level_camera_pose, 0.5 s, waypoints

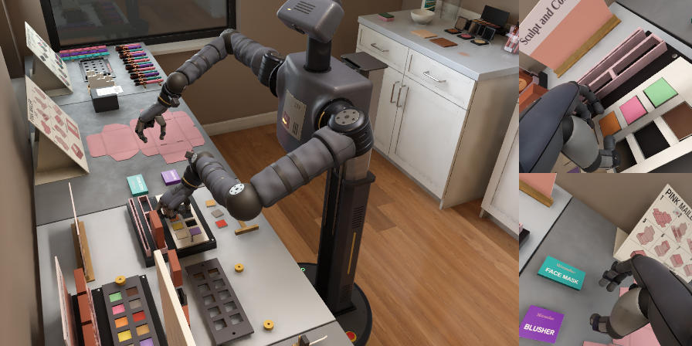R -375 856 1479, 0 100 0, -97 0 -24, 42, tips 15 18 124, 23 75 126, 6 75 126, -10 41 66, -21 39 59. L -264 979 1178, 1 100 0, 92 0 38, 21, tips 17 -22 107, 18 -72 107, 6 -44 65, -10 -42 58, -22 -41 52. Base. Camera 1019, 1 56 83, 100 -1 0
R406714620500600500403500476042t500500500i500500500m500500500r500500500l500500500 L434745545501600500592500538021t500500500i500500500m500500500r500500500l500500500 B500500500

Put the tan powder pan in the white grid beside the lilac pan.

L440742552500600500600500490021t500499500i499500500m500500509r500502508l500501506
